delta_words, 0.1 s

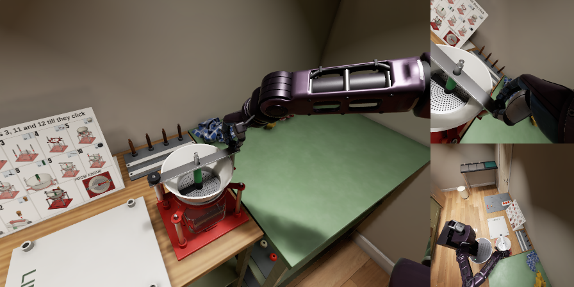R 46 336 386, 0 100 0, -55 0 84, 18, tips 11 23 104, 19 53 105, 6 55 105, -9 36 47, -18 35 43. Base. Head -14 41. Camera 595, 0 66 75, 100 0 0

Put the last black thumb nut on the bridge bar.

R right 1 down 1 cw 26 close 15t508543475i498480491m497476487r500500500l500499500 B500500500
